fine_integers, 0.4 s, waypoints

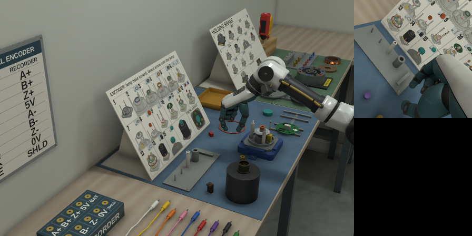R 557 -336 120, 0 2 -100, 94 34 1, 12, tips 15 28 124, 15 67 125, 6 43 74, -10 40 66, -21 39 60. Base. Camera 150 844 797, 40 -79 -46, -89 -46 0
55683,-33625,12031,-17940,-25679,-204,1239,1534,2764,12414,1546,6704,12502,619,4302,7355,-979,4043,6555,-2119,3868,5956,0,0,0

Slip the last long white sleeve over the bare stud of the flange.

65533,-22731,9534,-20422,-23909,-10,1199,1533,2776,12414,1514,6701,12486,568,4361,7384,-986,4050,6540,-2087,3874,5961,0,-1,0
